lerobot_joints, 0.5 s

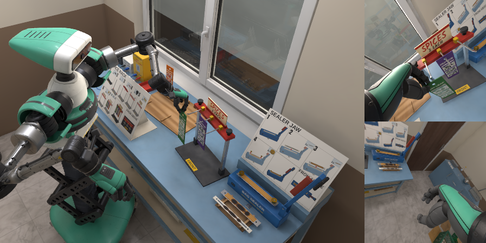R joints 107 90 -70 103 89 -86 12, 436 -452 461, 0 -1 -100, 100 1 0, 38, tips 15 21 124, 23 73 126, 6 73 125, -10 40 66, -21 39 59. L joints 111 46 -99 115 63 -98 111, 500 172 323, 9 -3 -100, -73 -68 -5, 0, tips 15 -41 124, 23 -53 125, 6 -54 125, -10 -43 56, -22 -42 51. Torso joints 295. Base. Camera 740 -1002 1317, -14 73 -66, 97 23 4
{"right_j1.pos": 107.5, "right_j2.pos": 89.8, "right_j3.pos": -70.2, "right_j4.pos": 102.9, "right_j5.pos": 89.2, "right_j6.pos": -85.8, "right_j7.pos": 12.3, "right_grip.pos": 39, "right_thumb_x.pos": 15.3, "right_thumb_y.pos": 20.6, "right_thumb_z.pos": 124.3, "right_index_x.pos": 23.3, "right_index_y.pos": 73.1, "right_index_z.pos": 125.6, "right_middle_x.pos": 6.4, "right_middle_y.pos": 73.1, "right_middle_z.pos": 125.4, "right_ring_x.pos": -9.8, "right_ring_y.pos": 40.0, "right_ring_z.pos": 66.1, "right_little_x.pos": -21.2, "right_little_y.pos": 39.1, "right_little_z.pos": 59.5, "left_j1.pos": 110.7, "left_j2.pos": 46.0, "left_j3.pos": -99.4, "left_j4.pos": 115.3, "left_j5.pos": 62.7, "left_j6.pos": -97.8, "left_j7.pos": 110.9, "left_grip.pos": 0, "left_thumb_x.pos": 14.8, "left_thumb_y.pos": -40.8, "left_thumb_z.pos": 123.7, "left_index_x.pos": 23.0, "left_index_y.pos": -52.9, "left_index_z.pos": 125.1, "left_middle_x.pos": 5.7, "left_middle_y.pos": -53.6, "left_middle_z.pos": 124.8, "left_ring_x.pos": -9.9, "left_ring_y.pos": -42.8, "left_ring_z.pos": 55.9, "left_little_x.pos": -21.8, "left_little_y.pos": -41.8, "left_little_z.pos": 50.6, "t1.pos": 295.2, "forward.pos": 0.0, "left.pos": 0.0, "turn_left.pos": 0.0}

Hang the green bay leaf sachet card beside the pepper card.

{"right_j1.pos": 107.4, "right_j2.pos": 89.8, "right_j3.pos": -70.2, "right_j4.pos": 102.9, "right_j5.pos": 89.2, "right_j6.pos": -85.8, "right_j7.pos": 12.3, "right_grip.pos": 39, "right_thumb_x.pos": 15.1, "right_thumb_y.pos": 20.6, "right_thumb_z.pos": 124.4, "right_index_x.pos": 23.4, "right_index_y.pos": 73.2, "right_index_z.pos": 125.6, "right_middle_x.pos": 6.2, "right_middle_y.pos": 73.8, "right_middle_z.pos": 125.2, "right_ring_x.pos": -9.8, "right_ring_y.pos": 40.0, "right_ring_z.pos": 66.2, "right_little_x.pos": -20.6, "right_little_y.pos": 38.8, "right_little_z.pos": 58.7, "left_j1.pos": 110.7, "left_j2.pos": 46.1, "left_j3.pos": -99.9, "left_j4.pos": 114.2, "left_j5.pos": 62.0, "left_j6.pos": -97.7, "left_j7.pos": 109.7, "left_grip.pos": 1, "left_thumb_x.pos": 17.1, "left_thumb_y.pos": -56.2, "left_thumb_z.pos": 117.6, "left_index_x.pos": 21.8, "left_index_y.pos": -44.2, "left_index_z.pos": 121.4, "left_middle_x.pos": 5.4, "left_middle_y.pos": -46.8, "left_middle_z.pos": 121.0, "left_ring_x.pos": -10.3, "left_ring_y.pos": -42.2, "left_ring_z.pos": 56.2, "left_little_x.pos": -21.1, "left_little_y.pos": -41.0, "left_little_z.pos": 51.3, "t1.pos": 295.2, "forward.pos": 0.1, "left.pos": 0.0, "turn_left.pos": 0.0}
